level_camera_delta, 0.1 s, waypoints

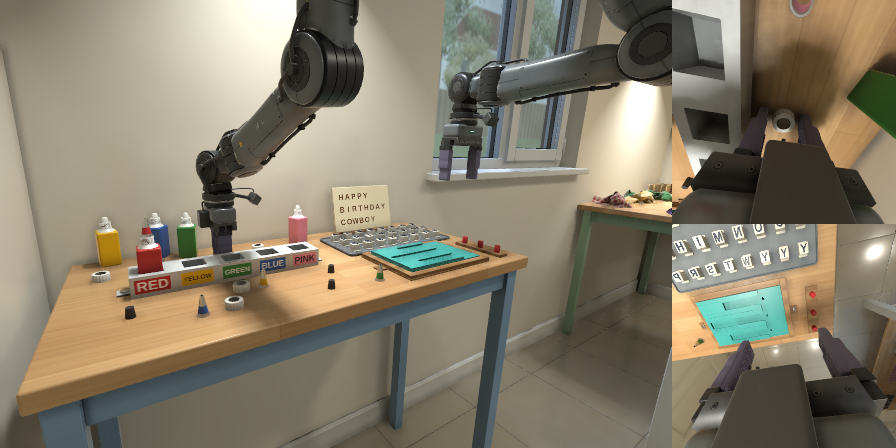R 316 63 871, 0 100 0, 85 0 52, 94. L -258 254 743, 0 100 0, -52 0 85, 45. Base. Camera 269, 0 22 98, 100 -2 0

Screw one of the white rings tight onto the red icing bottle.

R499500500 L500499500500501500479 B500500500
